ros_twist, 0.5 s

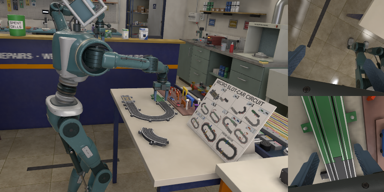R 579 -47 13, 0 1 -100, 97 -25 0, 67. L 327 445 320, 0 0 -100, 0 -100 0, 110. Base. Camera -359 -1364 581, 49 81 -33, 86 -50 6

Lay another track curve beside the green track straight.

right_twist: {linear: {x: -0.091, y: -0.103, z: 0.124}, angular: {x: 0.00, y: -0.01, z: -0.12}}
right_gripper: {position: 0.067}
left_twist: {linear: {x: 0.000, y: 0.000, z: 0.000}, angular: {x: 0.00, y: 0.00, z: 0.00}}
left_gripper: {position: 0.110}
cmd_vel: {linear: {x: 0.000, y: 0.000}, angular: {z: 0.000}}
